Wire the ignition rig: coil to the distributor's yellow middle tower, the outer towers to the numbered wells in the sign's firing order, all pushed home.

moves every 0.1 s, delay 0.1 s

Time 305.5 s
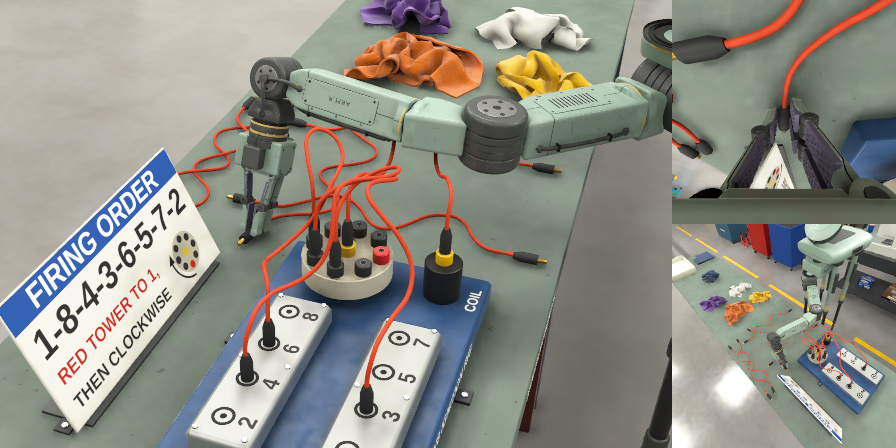C535 R467720573483594469588501452015e560667554

R500465500
R501467498501498499500
R503465493505494498500
R505459488510489498500
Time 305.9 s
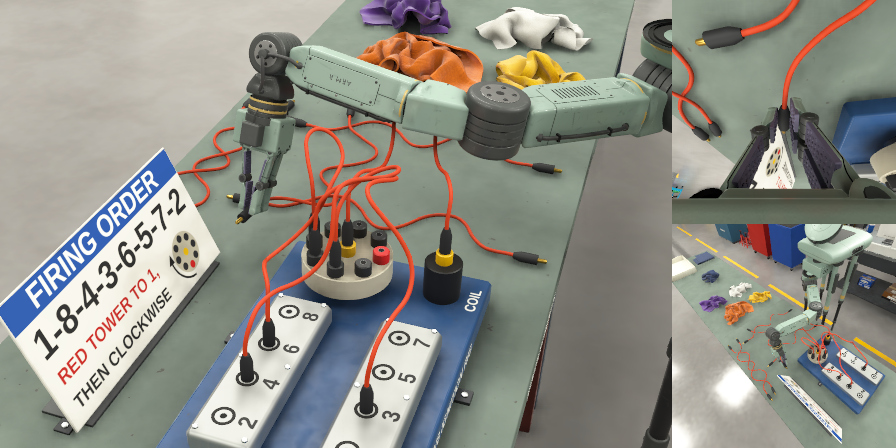C535 R467706573484594470589501454015e560659555

R508450482515484499500
R509444478518481500500
R510440475520479501500
R510440475521478502500
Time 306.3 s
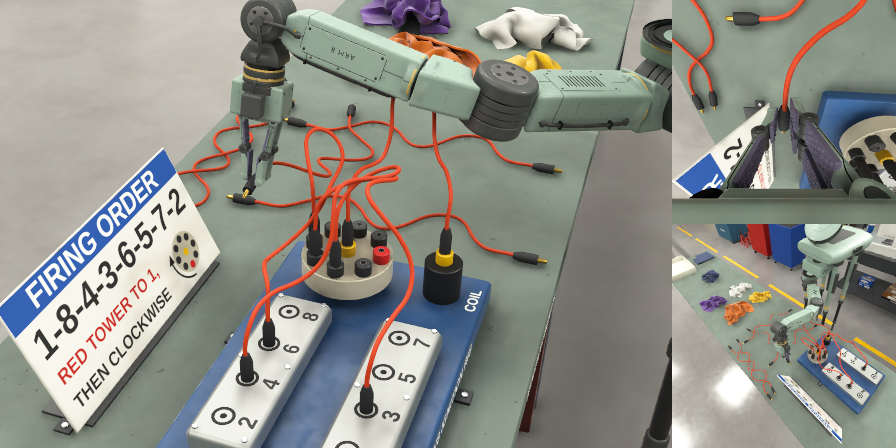C535 R470688566489598486596507472015e562652555

R510440475521478504500
R510441474520479506500
R511441472519480508500
R512442470519480509500
